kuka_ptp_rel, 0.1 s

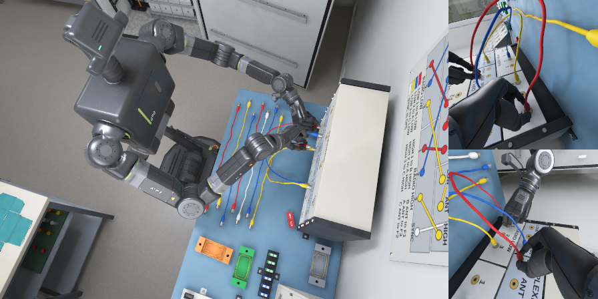R joints 50 11 -47 89 34 -57 -52, 596 42 194, 76 -4 -65, 5 100 0, 2, tips 14 35 124, 17 59 126, 7 45 65, -10 42 57, -22 42 52. L joints 30 30 -30 80 74 -33 -112, 629 180 87, 89 0 -45, 0 100 0, 6, tips 15 -32 124, 16 -62 125, 7 -45 63, -10 -43 56, -22 -42 51. Torso joints 387. Base. Camera 529 -346 1150, -21 29 -93, 95 29 -12

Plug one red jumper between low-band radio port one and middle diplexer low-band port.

R: PTP_REL {A1 0.11, A2 -0.20, A3 -0.10, A4 -1.21, A5 0.30, A6 0.85, A7 -0.62}
R: GRIP(0.0)
R: SET_thumb({thumb_x 1.2, thumb_y 0.6, thumb_z 0.2})
L: PTP_REL {A1 -0.58, A2 1.56, A3 0.30, A4 3.92, A5 -2.74, A6 -2.11, A7 5.49}
L: GRIP(12.8)
L: SET_middle({middle_x -0.5, middle_y 1.0, middle_z 3.2})
L: SET_ring({ring_x 0.0, ring_y -0.3, ring_z 1.8})
L: SET_little({little_x 0.1, little_y 0.3, little_z 2.3})
